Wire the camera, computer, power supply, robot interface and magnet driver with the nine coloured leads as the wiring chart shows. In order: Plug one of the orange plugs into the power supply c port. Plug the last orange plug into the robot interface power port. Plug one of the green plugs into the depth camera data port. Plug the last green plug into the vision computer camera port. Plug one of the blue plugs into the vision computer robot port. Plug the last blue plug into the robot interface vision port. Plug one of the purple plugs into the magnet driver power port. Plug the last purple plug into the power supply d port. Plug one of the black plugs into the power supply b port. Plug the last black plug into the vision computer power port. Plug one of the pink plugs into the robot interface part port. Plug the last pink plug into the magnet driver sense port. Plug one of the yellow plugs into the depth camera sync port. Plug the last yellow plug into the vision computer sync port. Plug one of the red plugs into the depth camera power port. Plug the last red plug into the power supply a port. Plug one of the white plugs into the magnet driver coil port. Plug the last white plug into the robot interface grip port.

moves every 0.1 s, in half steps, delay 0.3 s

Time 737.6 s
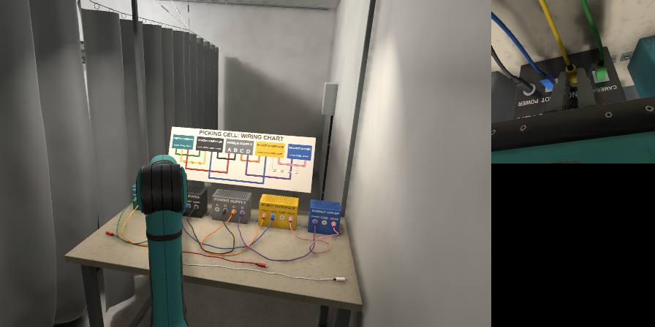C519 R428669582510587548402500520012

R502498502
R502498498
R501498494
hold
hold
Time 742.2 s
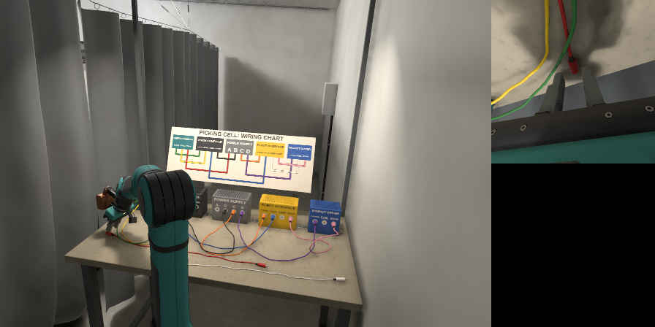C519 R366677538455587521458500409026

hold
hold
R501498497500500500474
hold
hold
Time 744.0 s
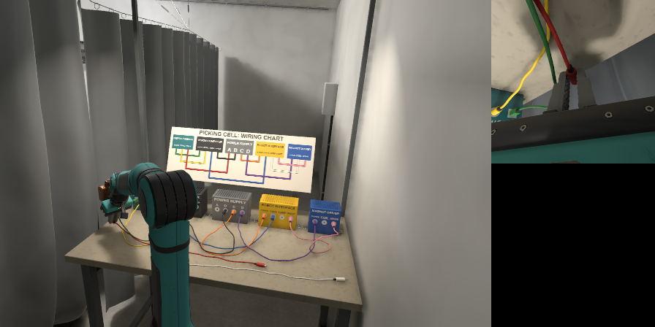C519 R367669544463587534432499427012

R549486563503550499500
R550494564503550499500
R551500563502550501500
R551506564500550500500
R549514562501550498500
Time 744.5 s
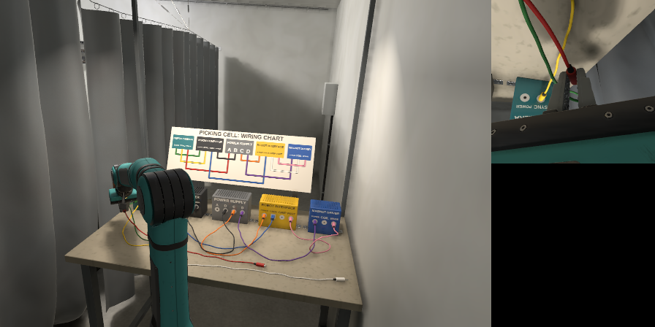C519 R375663557478587544410500455012

R548516564500550498500
R542522564500550498500
R538522564502548498500
R530524565502542498500
R524522559502536500500
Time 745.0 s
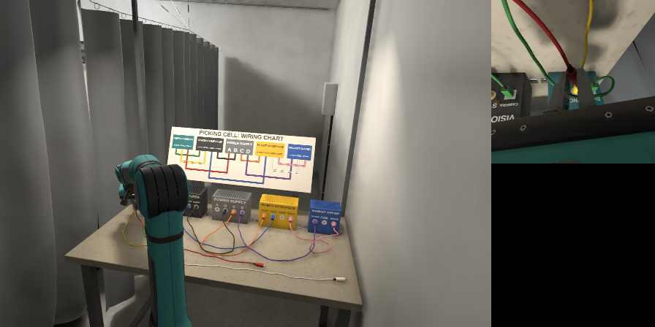C519 R385664570495587549401500490012

R516516543
R509506521500512500500
hold
hold
hold
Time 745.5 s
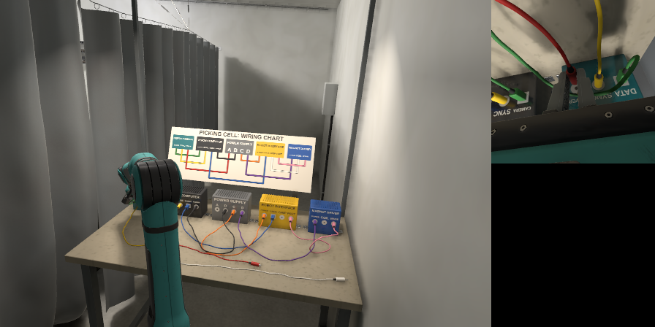C519 R391670583509587549402500518012

R504498509
R506498521
R507498525
R507498523
R506498519
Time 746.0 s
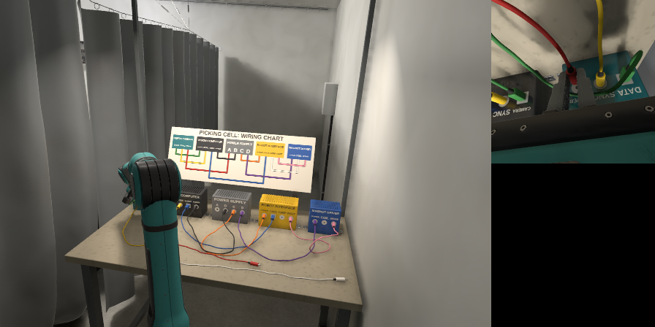C519 R392670584510587549402500520012

R506496517
R505498515
R505498515
R506498517
R506498519
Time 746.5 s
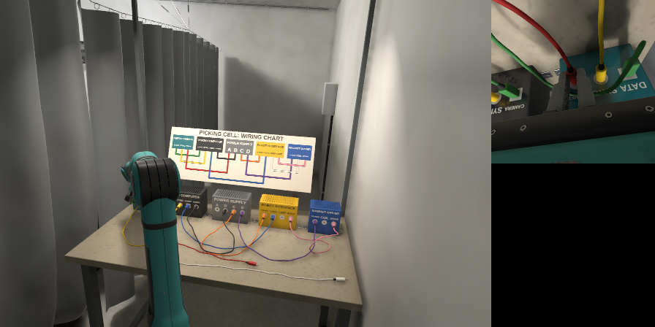C519 R393670589510587549402500520012

R504498518
hold
R502498508
R500498502
R500498498
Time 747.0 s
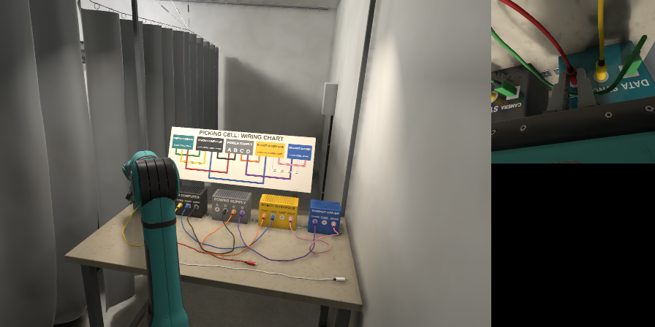C519 R393670590510587547402501520012

R501498496
R501498496
hold
hold
R502498498500500500510
R502498498500500500509
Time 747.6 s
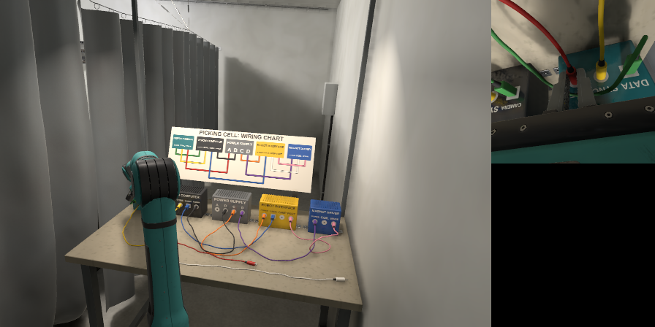C519 R393670590510587549402500520012

hold
hold
R500486492
R498468482
R495442466
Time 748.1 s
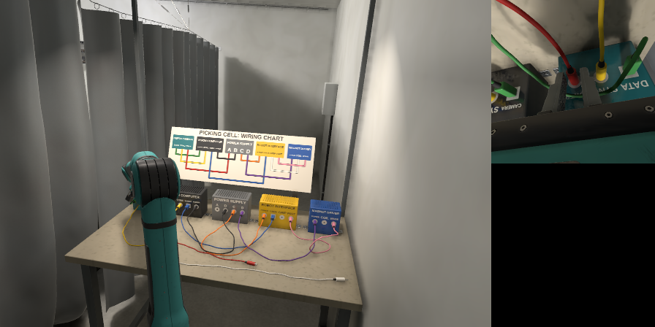C519 R393670590510587549402500520021

R493420455
R491408447
R491406447
R493422456
R497450474
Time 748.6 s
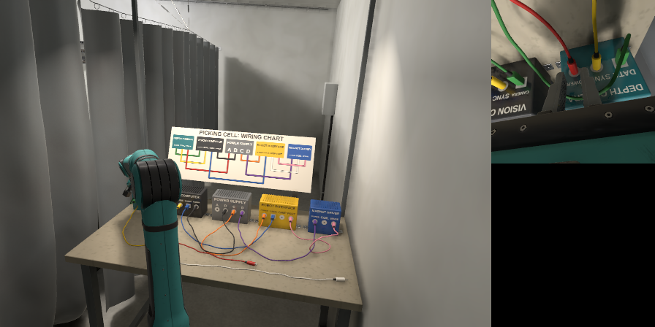C519 R392661585510586549402500520021

R500478488
hold
hold
hold
hold
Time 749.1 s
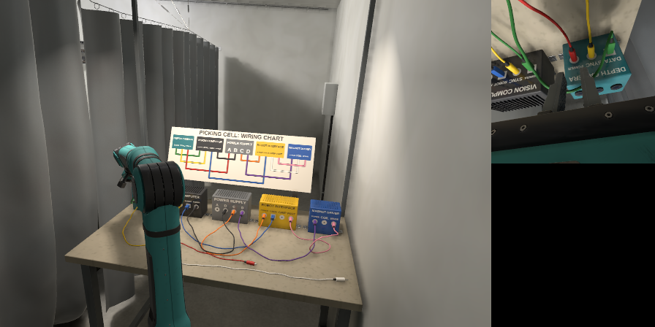C519 R390649579510587549402500520021

R504496497
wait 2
R498494470493502504540
R494494442485504505540
R490490412477506507540
R488490398471508506525
R486490382467508507500
R486490372463508509500
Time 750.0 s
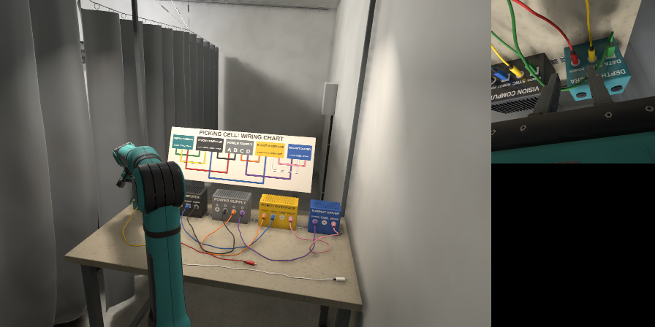C519 R390649575510588546402500521049

R494490359459508510500
R507490353460510513500
R532494361468518511500
R558496375477526509500
R584502400490536503500
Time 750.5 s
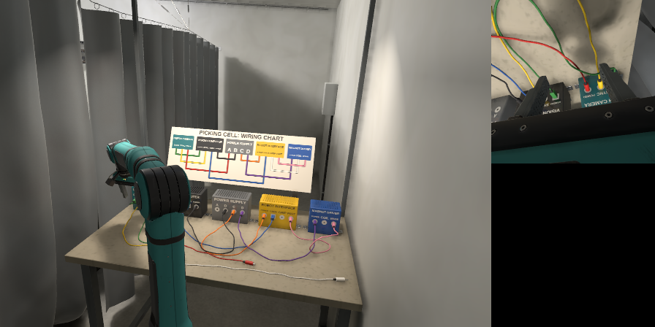C519 R387648551507597525404500526074

R604508422501542497500
R617512443508546494500
R623514455510546493500
R627514464511548491500
R626514466511548491500
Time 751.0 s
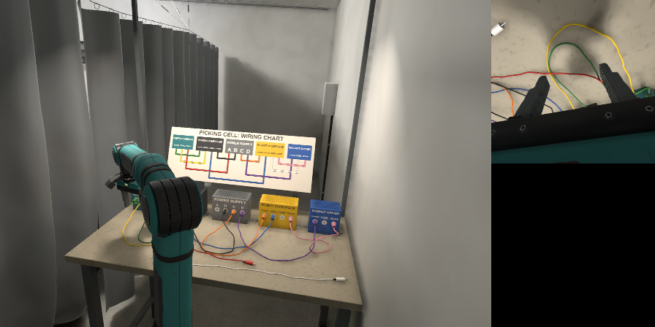C519 R399648528505599511410499544074

R628514467509548488500
R628514466508548488500
R628516466508548486500
R628514465509548487500
R627514463508548486500
